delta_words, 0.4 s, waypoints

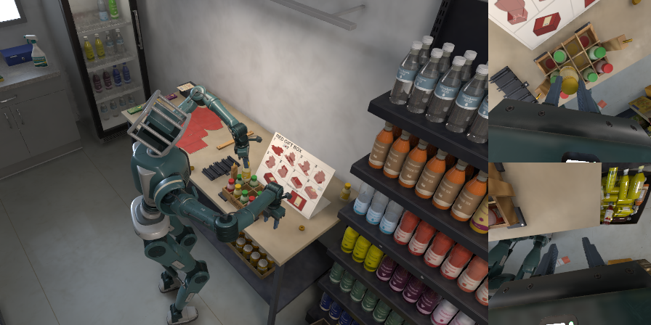R 158 1308 1105, 0 100 0, 70 0 -71, 48. L 47 1238 1434, 20 98 -2, -8 0 -100, 29. Base. Camera 2331, 2 65 76, 100 -3 0

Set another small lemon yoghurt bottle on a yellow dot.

R right 0 L down 51 near 4 tipaway 0 close 3
